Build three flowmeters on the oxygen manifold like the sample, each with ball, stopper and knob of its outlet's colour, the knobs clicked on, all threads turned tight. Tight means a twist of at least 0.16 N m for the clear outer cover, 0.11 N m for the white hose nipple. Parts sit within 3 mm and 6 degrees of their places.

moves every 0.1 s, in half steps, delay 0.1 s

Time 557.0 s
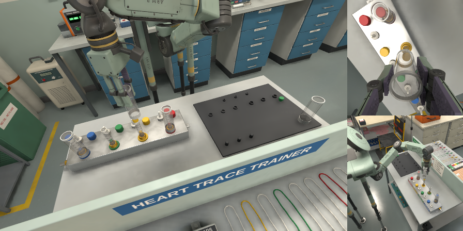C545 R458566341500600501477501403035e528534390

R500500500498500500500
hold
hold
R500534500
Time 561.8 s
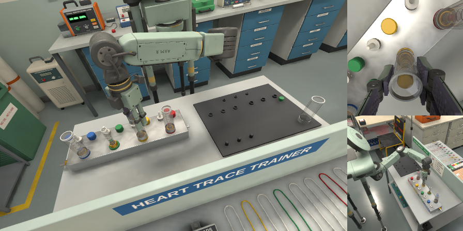C545 R457594341500600500586500448035e534554384

R502500500500500500510
R502500500500500500509
hold
hold
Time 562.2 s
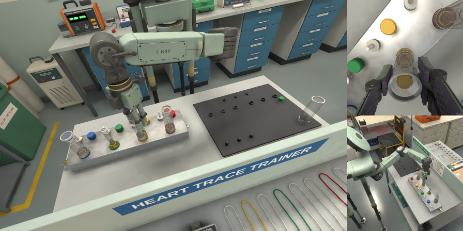C545 R458594341500600500585500448038e534554384

R498500500500492500500
R498500500500454500500
R500500500500412500500
R500498500500390500500
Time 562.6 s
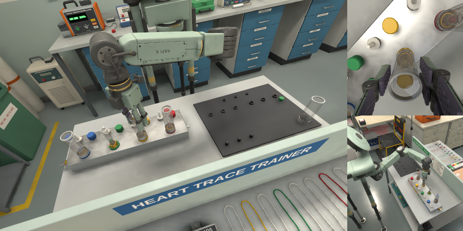C545 R457594341500600500591500459044e534553384

R500498500500388500500
R500500500500388500500e500466514
R500500500500386500500
R500500500500386500500e499480508
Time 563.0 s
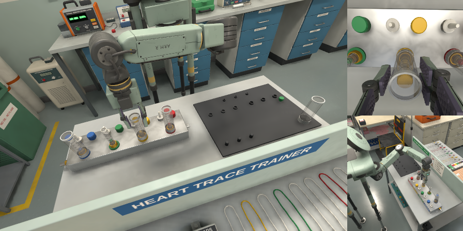C545 R457594341500600500593500537044e534547387

R500500500500386500500e501494504
R500500500500386500500
R500500500500386500500e502498502
R500500500500386500500e502502500
